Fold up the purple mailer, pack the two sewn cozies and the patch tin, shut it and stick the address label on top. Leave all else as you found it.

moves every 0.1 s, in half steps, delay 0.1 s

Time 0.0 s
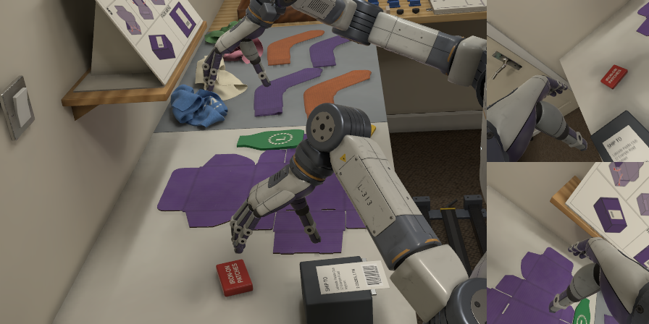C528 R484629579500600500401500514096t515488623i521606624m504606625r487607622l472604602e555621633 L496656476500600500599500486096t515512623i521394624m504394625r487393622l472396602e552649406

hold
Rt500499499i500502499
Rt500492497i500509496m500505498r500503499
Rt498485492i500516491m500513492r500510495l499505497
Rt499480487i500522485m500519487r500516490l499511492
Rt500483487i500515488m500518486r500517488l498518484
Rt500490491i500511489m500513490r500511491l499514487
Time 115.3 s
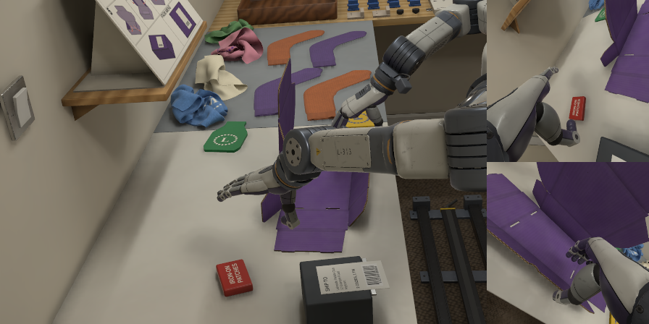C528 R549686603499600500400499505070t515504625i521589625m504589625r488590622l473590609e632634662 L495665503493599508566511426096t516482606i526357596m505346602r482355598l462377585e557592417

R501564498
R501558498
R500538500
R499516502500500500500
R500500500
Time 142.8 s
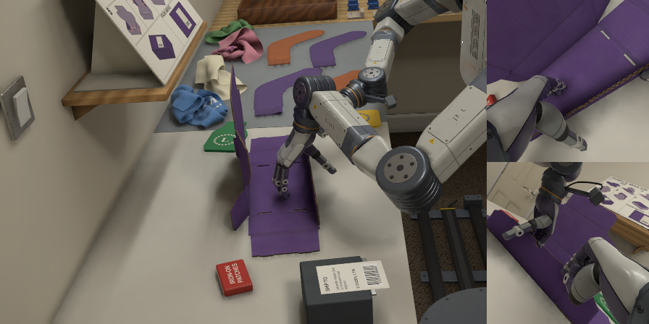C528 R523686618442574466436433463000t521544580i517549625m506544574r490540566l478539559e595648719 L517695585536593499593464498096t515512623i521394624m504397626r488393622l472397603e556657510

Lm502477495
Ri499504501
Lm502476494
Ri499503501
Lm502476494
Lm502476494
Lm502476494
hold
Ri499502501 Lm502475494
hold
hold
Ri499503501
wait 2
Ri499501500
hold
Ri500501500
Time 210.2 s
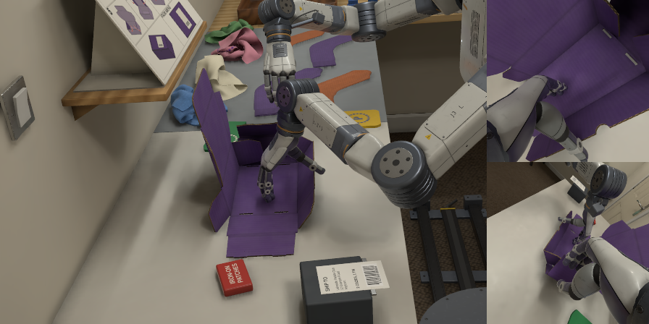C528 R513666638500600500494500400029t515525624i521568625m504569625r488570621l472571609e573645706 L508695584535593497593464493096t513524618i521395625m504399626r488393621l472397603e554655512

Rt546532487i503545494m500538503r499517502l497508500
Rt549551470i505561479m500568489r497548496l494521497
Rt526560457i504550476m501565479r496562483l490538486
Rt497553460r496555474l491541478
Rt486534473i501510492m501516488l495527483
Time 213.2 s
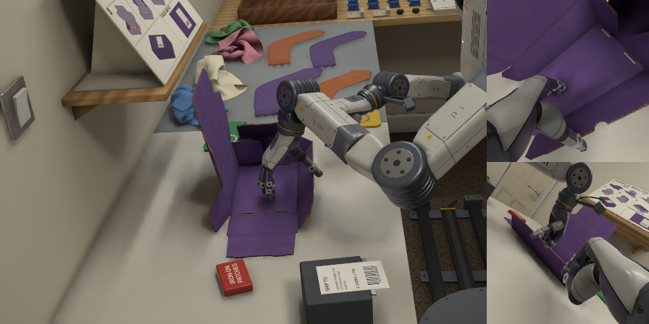C528 R534689615441574469434433466000t521544581i517548625m506544574r490540566l478539559e651687669 L509695583536593497593463492096t515513623i521395624m504396626r488393621l472397603e554655512

Re502502494
Lt501486504m501484498
Lm501484497
Lt502486504
Lt502486504m502484497
R489506500 Lm502483497
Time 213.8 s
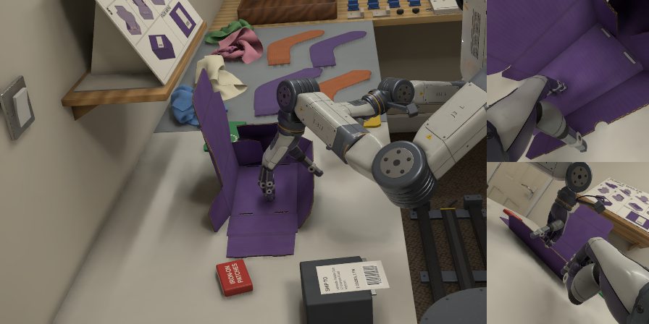C528 R534690615440574470434433467000t521544581i517548625m506544574r490540566l478539559e651688668 L509695584537593497593463492096t515513623i521395625m504395626r488393621l472397603e554655512

R487506500 Lt502485504
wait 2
Lm502483497
Lm502483496
R489504502 Lm502482496
R475504503 L498532499
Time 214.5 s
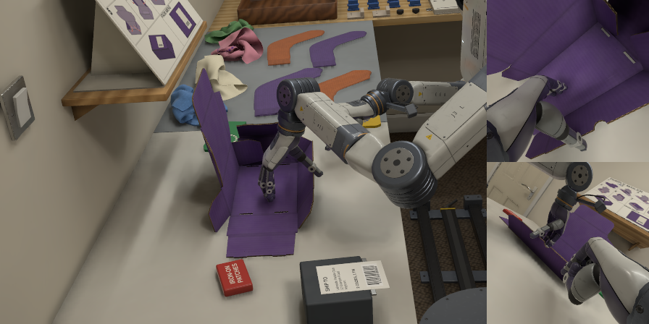C528 R533690615440574470434433467000t521544581i517548625m506544574r490540566l478539559e651688668 L509695583537593497593463492096t515512623i521395624m504395626r488393621l472397603e554655512

R462504505e476512478
R453504506e470516467
R454504504e470514465
R454500504e467514468 Lm502482496
R456498505e468512465 Lt502486503
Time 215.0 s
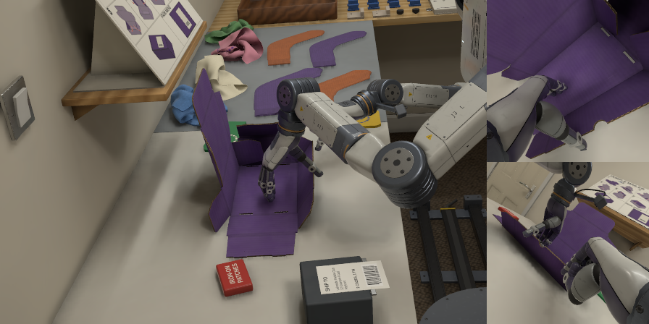C528 R526690615440574470434433467000t521544581i517548625m506544574r490540566l478539559e645690663 L509695583537593497593463492096t515512623i521395625m504394625r488393621l472397603e554655512

R457494505e467512462 Lt502487503
R456490505e465510463 Lt502490502
R456488505e462508475 Lt500494502
R460492504i499505502e464506488 Lt499498501
R473498503e478504496 Lt498509498
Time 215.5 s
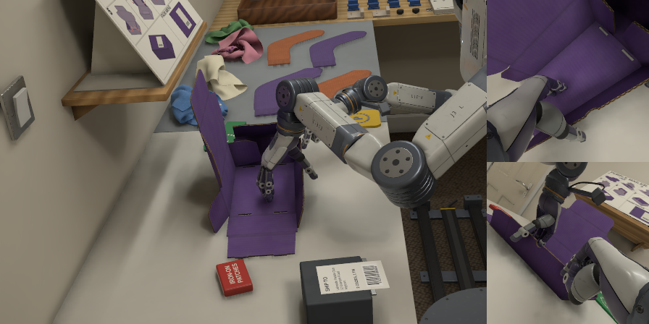C528 R516687616440574470434433467000t521544580i518546624m506544574r490540566l478539559e635693655 L508695584536593497593464493091t517500626i521395625m504394624r488393621l472397603e554655512

Ri499505502e492502499 Lt498511497
Lt499510497m502483497
R494504500
Ri499503501 Lm502483498
Ri499504501
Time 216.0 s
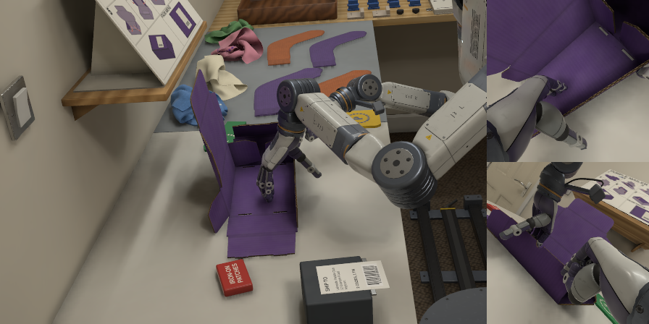C528 R515687617440574470434433467000t521544580i517547624m506544574r490540566l478539559e634694655 L508695584535593497593464493096t516512623i521395625m504393624r488393621l472397603e554655512

Lm502484498
R494504500
Ri499505502
Ri499506502
hold
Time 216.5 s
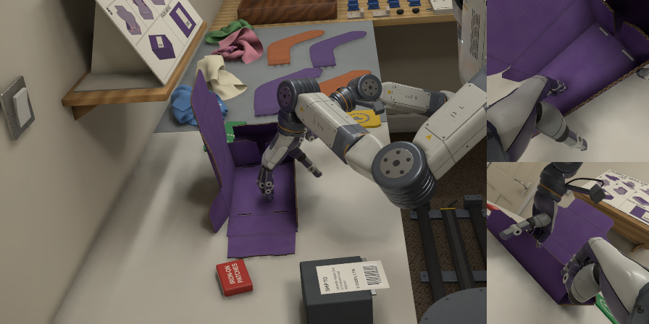C528 R515686617440574470434433467000t521544580i517547624m506544574r490540566l478539559e634694655 L508695584535594497593465493096t515512623i521395624m504394625r488393621l472397603e554655512

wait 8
Ri499503501
hold
hold
hold
hold
hold
Ri500503501
Lm501483497
hold
hold
hold
Ri499502501
hold
Lt501492501
Lt503479502
Ri499503501 Lt504466503
Lt504464501
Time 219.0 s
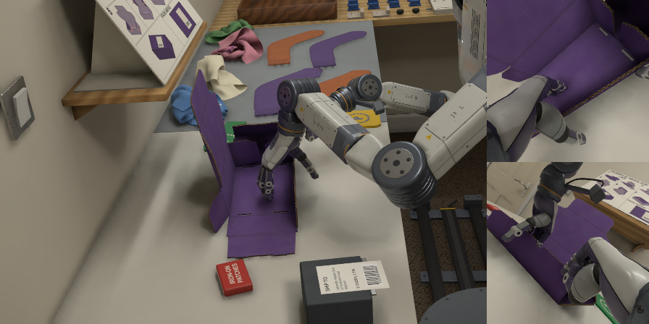C528 R515686616440574470434433467000t521544580i517549625m506544574r490540566l478539559e634694655 L508695584535594497593465493090t517499625i521395625m504394625r488393621l472397603e554655512

Ri499502500 Lt503473499
Ri500501500
Lt501494499
Ri499505501
hold
Ri500501500
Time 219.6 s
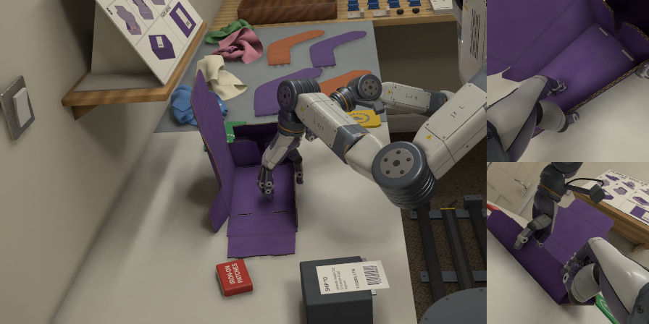C528 R515686616440574470434433467000t521544580i517549624m506544574r490540566l478539559e634694655 L508695584535594497593465493057t521467625i521395625m504394625r488393621l472397603e554655512

Ri500498500
Ri500497499
Ri500496499
Ri500499500 Lt499499500
Lt499498499
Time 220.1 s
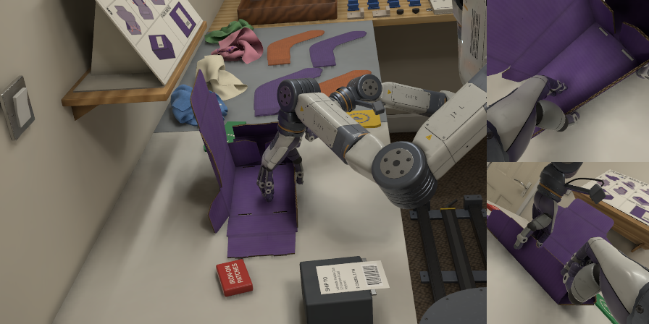C528 R515687617440574470434433467000t521544580i517547624m506544574r490540566l478539559e634694655 L508695584535594497593465493058t521467625i521395625m504393625r488393621l472397603e554655512

R497504501i500501501
R507506503500496500500
R511506504500494500500i500501500
hold
hold
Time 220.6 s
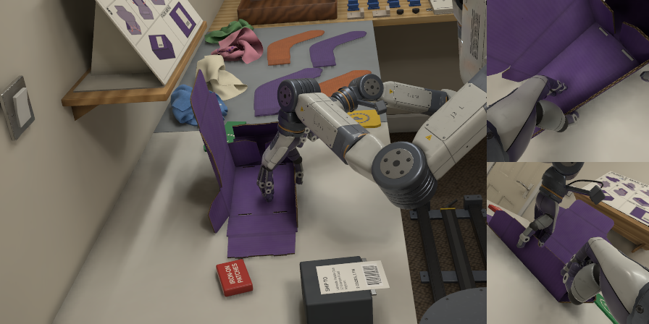C528 R517687617441574468435433465000t521544580i518546624m506544574r490540566l478539559e635693658 L508695584535594497593465493056t521466624i521395625m504393625r488393621l472397603e554655512

hold
R496504500
R496504500t500501506i499509503m500500503r500500501
Rt498494527i498523505m499503520r500499512l500499504
Rt496471542i498544503m498525542r499508536l501498523
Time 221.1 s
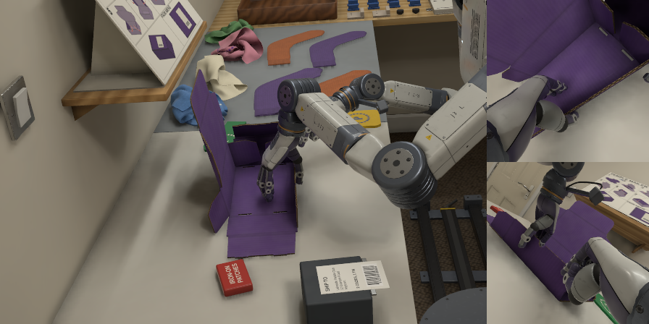C528 R517687617441574468435433465000t521544588i517554626m506543580r490539569l478539560e636693658 L508695584535594497593465493056t520466624i521395625m504393625r488393621l472397603e554655512

Rt494447536i502551498m498549546r497542553l498521545
Ri504540496m499558530r498559544l493556542
Rt498469502m500542510r499556520l493561522
Rt500488497i503510497m500520500r500528502l497546498
Rr500514498l500517494
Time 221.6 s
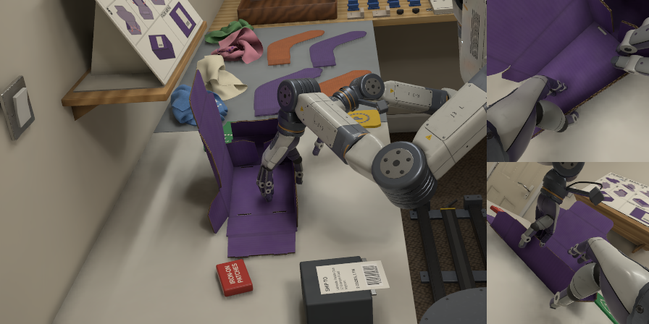C528 R517687617441574468435433465096t515490624i520601626m504604626r488600623l471596607e636693658 L508695584535594497593465492057t520466624i521395625m504392625r488393621l472397603e554655512

R493502502501498498500t500505501i501500500m500496500r500499499l501495502
R482482513500496496500t499515501i501490500m500488500r500491499l500494503e474500522
R470458529498494493500t499516501m500488500r500490499l500494503e445500537
R449434549496488488500t500512500i500492499m500488500r500490499l500492502e407494559
R430424568496484483500t500511500i500492499m500488500r500488500l501489502e378488550
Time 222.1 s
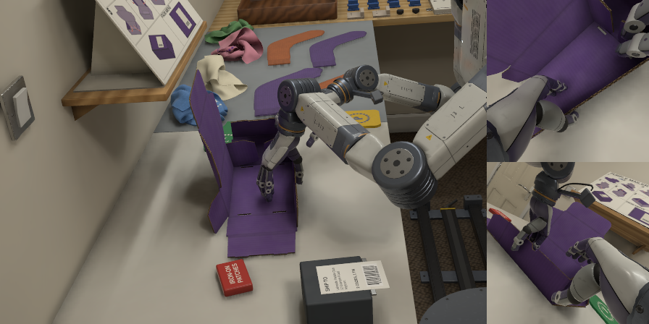C528 R513679622445576465434435463073t515505624i521591626m504593625r488593621l472592608e626693665 L508695584535594497593465492057t520466624i521395625m504391625r488393621l472397603e554655512

R413428578494482481500t500505500i500489500m500488500r500488500l500492501e361474552
R402440583494482481500t500505500i500495500m500495500r500495500l500496500
R393458586494480481500t500503500i500495500m500495500r500496500
R385472585495480479500t500508500i500497500m500498500l500499500
R380482574493480478500t500502500i500497500
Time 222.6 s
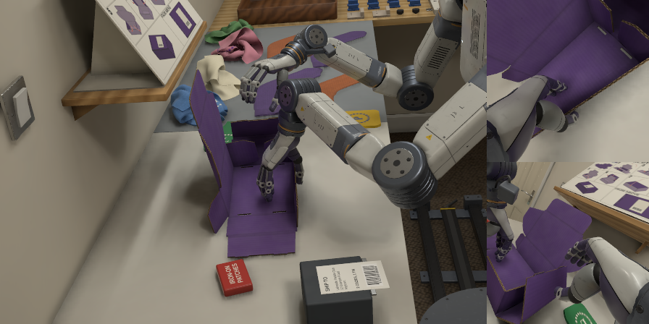C528 R493666639463581455431443455055t515512625i521582626m504582625r488582621l472583609e598685677 L508695584535594497593465492057t520466624i521395625m504392625r488393621l472397603e554655512

R380488564493480478500t501511499i500494500m500496500
R389492546493480480500t500498500i500500499m500499500
R405492531496482483500i500501500
R435496514498490489500
R466500506500496494500m500501500
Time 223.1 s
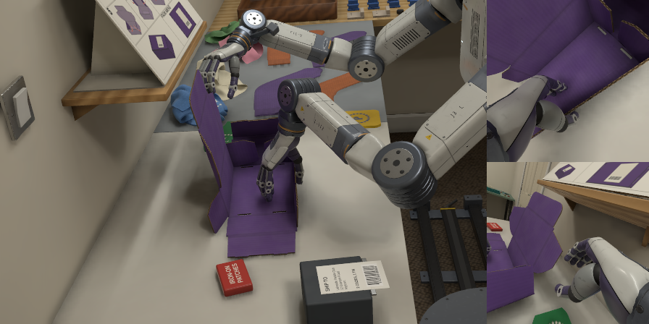C528 R468661652486583445431452446051t515514625i521580625m504580625r488581622l472583609e565660682 L508695584535594497593465492057t520466624i521395625m504392625r488393621l472397603e554655512

hold
hold
hold
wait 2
R494508500
R494510500
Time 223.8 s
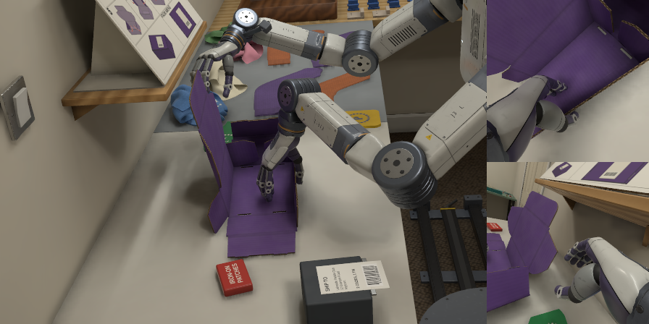C528 R467661652486583446431453445052t515514625i521581626m504580625r488581622l472583609e564659682 L508695584535594497593465492057t520466624i521395625m504392625r488393621l472397603e554655512

hold
hold
hold
R494516470
R498526444
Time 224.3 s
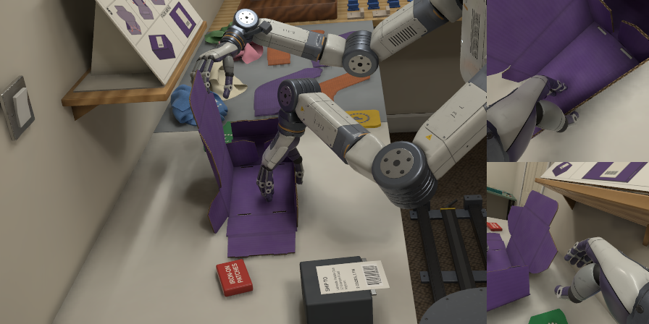C528 R467662650486583446431453445052t515514625i521580626m504580625r488581622l472583609e564659681 L508695584535594497593465492057t520466624i521395625m504392625r488393621l472397603e554655512

R520522441
R542510462
R563504481
R566502491
R544504495
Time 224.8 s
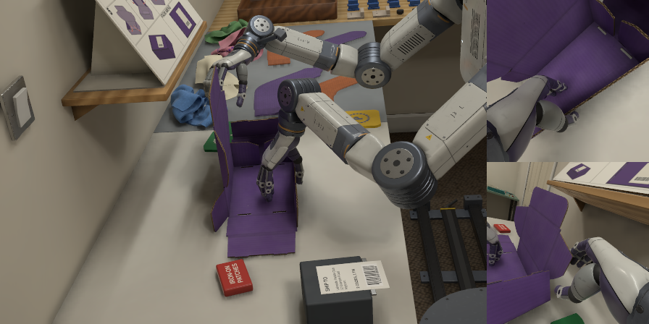C528 R479664641486583446431453445052t515514625i521581626m504580625r488581622l472583609e574669681 L508695584535594497593465492057t520466624i521395625m504392625r488393621l472397603e554655512

R511504500
R476502502i501498500
R454498508i502497500
R450492524i501497500
R457488539i500499500
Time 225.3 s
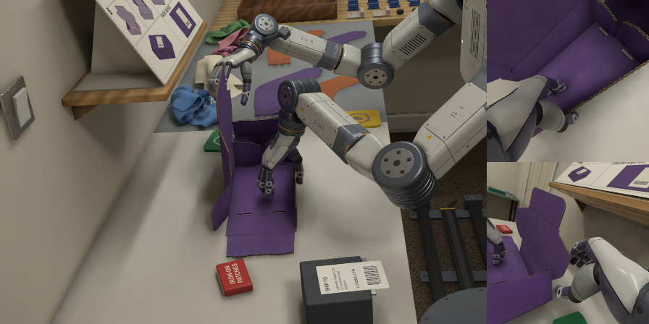C528 R476663643486583446431453445052t515513625i521580626m504580625r488581622l472583609e571667682 L508695584535594497593465492057t520466624i521395625m505392625r488393621l472397603e554655512

R470486551
R477486549i500501500
R485492533i500501500
hold
hold
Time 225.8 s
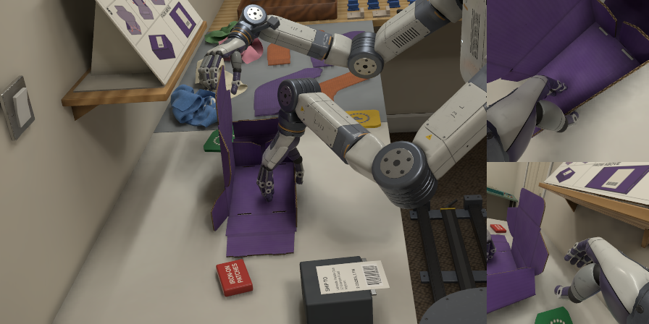C528 R473659652486583446431453445052t515513625i521580626m504580625r488581622l472583609e568661685 L508695584535594497593465492057t520466624i521395625m504392625r488393621l472397603e554655512

R491506501
hold
hold
R515528501495490507500
R538554501492476516500
R566582491488460527500
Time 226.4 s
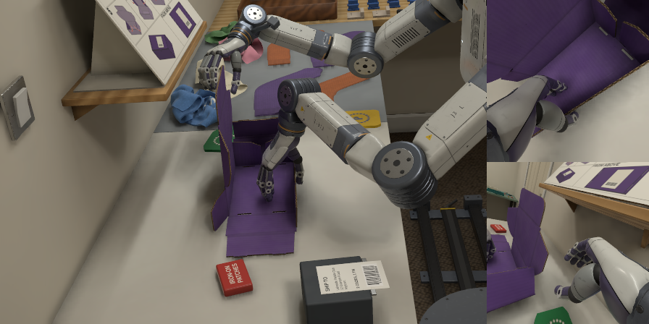C528 R475662652486582444435450443052t515513625i521580626m504580625r488581622l472583609e571664685 L508695584535594497593465492057t520466624i521395625m505392625r488393621l472397603e554655512

R581596473484446537500e541552475
R581604449483442540500e532548461
R571602437483446539500e520536458
R554590441489458530500e512524464
R537572454493470519500
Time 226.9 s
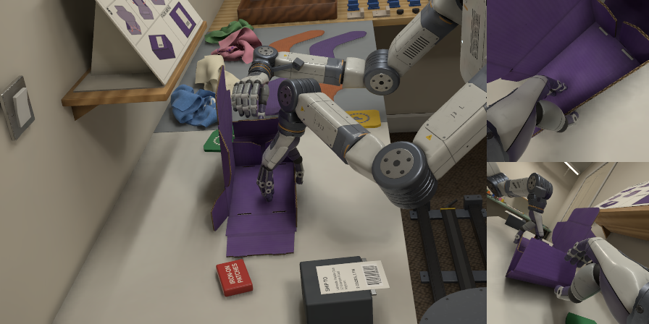C528 R494684642489569429482428433052t515513625i521580626m504580625r488581622l472583609e578675677 L508695584535594497593465492057t520466624i521395625m505392625r488393621l472397603e554655512

R519544473496484509500
hold
hold
hold
R493494480
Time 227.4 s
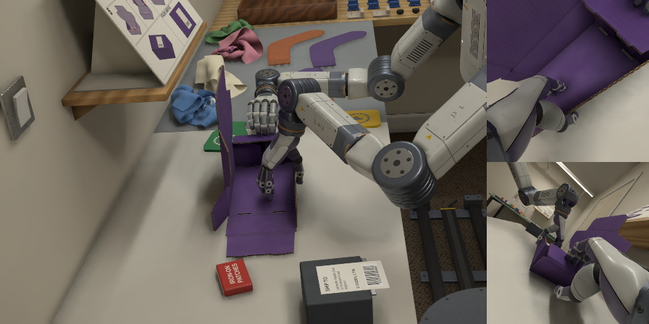C528 R499690637491567426493425434053t515513625i521581626m504581625r488581622l472583609e579676675 L508695584535594497593465492057t520466624i521395625m504392625r488393621l472397603e554655512

R491480462m500498500
R489472449505500498500
R489474449510500497500
R489484445518500498500
R489498445525500497500m500501500
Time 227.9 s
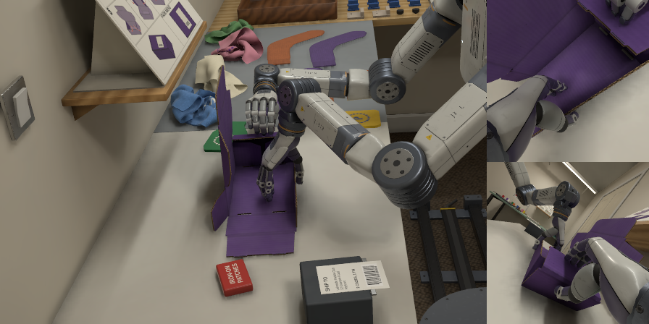C528 R498684628492570429493429430052t515513625i521581626m504580625r488581622l472583609e579677673 L508695584535594497593465492057t520466624i521395625m504392625r488393621l472397603e554655512

R491514456534500496500
R495526474541500494500e491494501
R495534485543500495500t500501500
R494536487541500494500
R494526493527502495500m500499500
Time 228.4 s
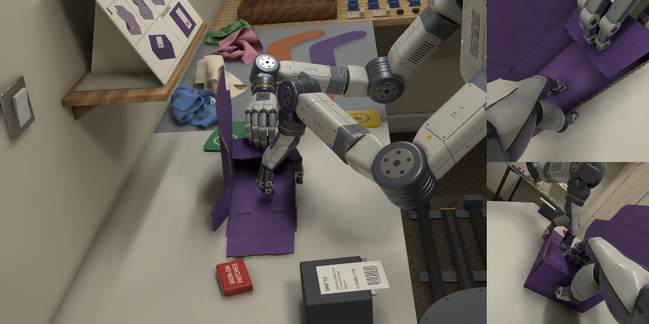C528 R498689620495589455491454411053t515513625i521581626m504581625r488581622l472583609e576675672 L508695584535594497593465492057t520466624i521395625m504392625r488393621l472397603e554655512

R494514498
R496506500503500499500
R494506500
hold
hold
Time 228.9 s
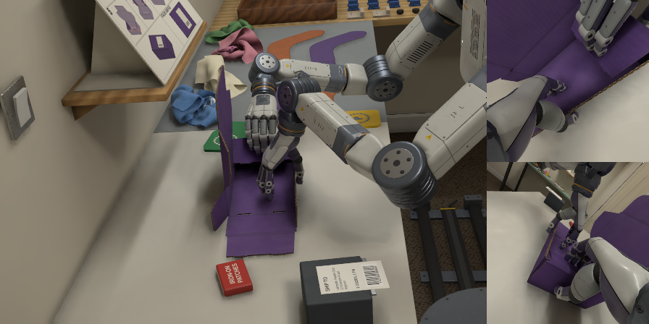C528 R498691620496593463490463408053t515513625i521581626m504580625r488581622l472583609e575674673 L508695584535594497593465492057t520466624i521395625m504392625r488393621l472397603e554655512

hold
R494514498511500498500t500511500i500489500r500489500l500489500
R493522495522500498500t501508499i500496499m500498499r500494500l500494500
R493524495527500497500
R493522495527500495500t501509499i500498500m500495500r500498500l500498500
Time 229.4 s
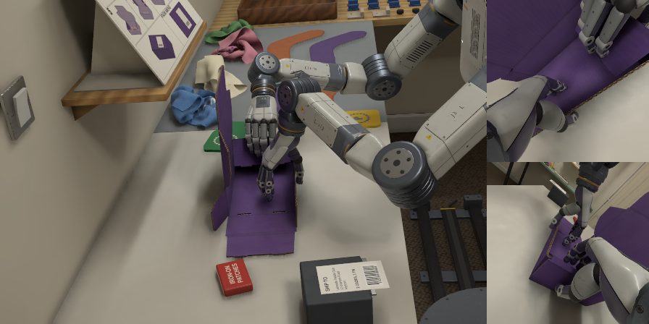C528 R498693620496596472490472405045t515517624i521575625m504579625r488574622l472576609e575673673 L508695584535594497593465492057t520466624i521395625m504392625r488393621l472397603e554655512

R493520497526500495500i500496500r500499500
R494520498525500497500t500508499m500496500
R494518498522500498500t500510498i500494499m500496499r500498500l500497500
R494516498520500497500t501511498i500494499m500495499l500497500
Rt501511498i500494499
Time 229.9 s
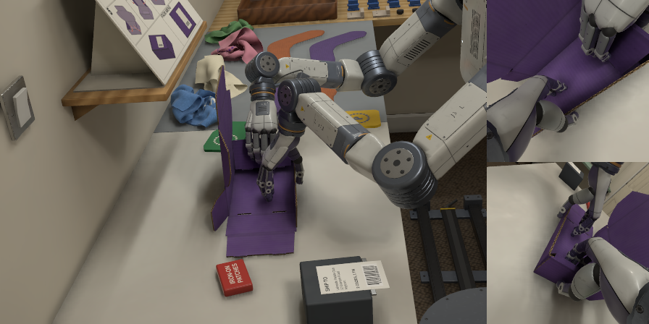C528 R498696621499600494489494401032t515524623i521570625m504572624r488572622l472572609e571670673 L508695584535594497593465492057t520466624i521395625m504392625r488393621l472397603e554655512

R494510498t501512498i500495499m500496500r500498500l500498500
Rt501513497i500495499m500497500l500498500
Rt501514497m500497500r500498500l500498500
Rt501515497i499494500m500497500r500498499l501498500
Rt501516496i499494499m500497499r500498499l501498500
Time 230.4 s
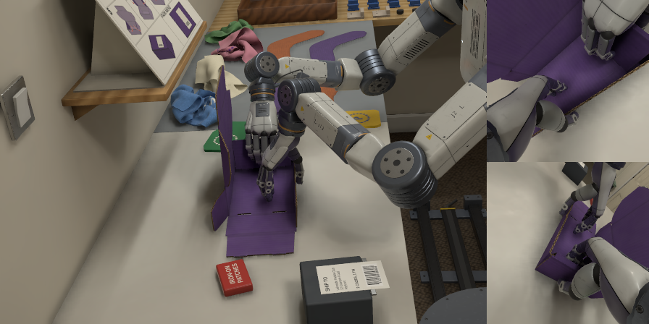C528 R498697622499600497489497401025t515528623i521566624m504568624r488570621l472569609e570670673 L508695584535594497593465492057t520466624i521395625m504392625r488393621l472397603e554655512

R494508493t502517496i500493499m500496499r500498500l500497500
Rt502518495i500493498m500496499r500499500l500497500
Rt501514497i500497499m500498500
Rt501510498i500501500m500500501r500499500
Rt500506499i500503501m500502501
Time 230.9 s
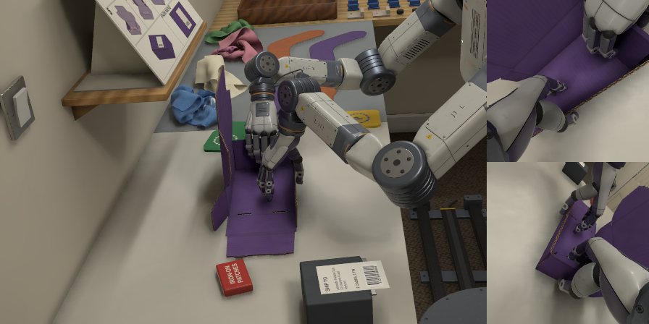C528 R498697622499600497489497401020t515529623i521563624m504564624r488568621l473566609e570670674 L508695584535594497593465492057t520466624i521395625m504392625r488393621l472397603e554655512

R494510498t502518495i500497499m500499500r500499500
R494516511494500500500t503525492i500492498m500496499r500498500
R494516515487500500500t503527490i500489497m500494498l500499500
R495512509485500501500i500489497m500493498r500498500l500497500
R494506498483498500500t501518493i499490497r500497500
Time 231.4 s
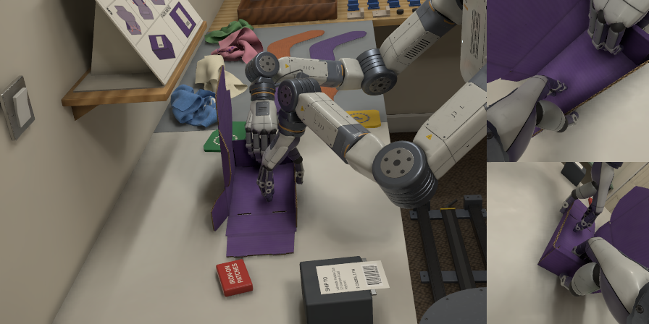C528 R498698625499600491489491401005t516540620i521559623m504561623r488565621l472565609e572671675 L508695584535594497593465492057t520466624i521395625m504392625r488393621l472397603e554655512

R493504495483500500500t501517493i499489496m500495499l500497500
R493502495485500501500t502519492i499488496m501495498r500497499l500497500
R493500497487500501500t502521491i500488496m501494498r500497499
R493500497489500502500t502523490i500487495l501497499
R493498495491500501500t503524489i499486494m500493497l501496499
